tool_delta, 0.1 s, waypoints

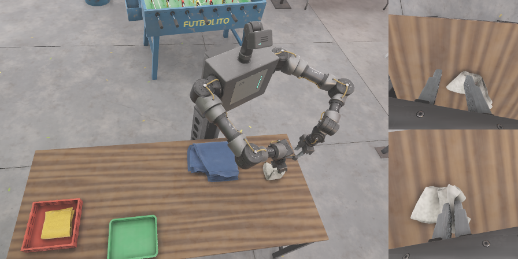R 615 1325 649, 33 94 -7, 19 -14 -97, 7. L 735 1279 754, -14 99 0, -4 -1 -100, 39. Base. Camera 2239, 6 82 57, 100 -8 0

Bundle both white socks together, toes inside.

R499479504500500501501 L499500500 B500500500
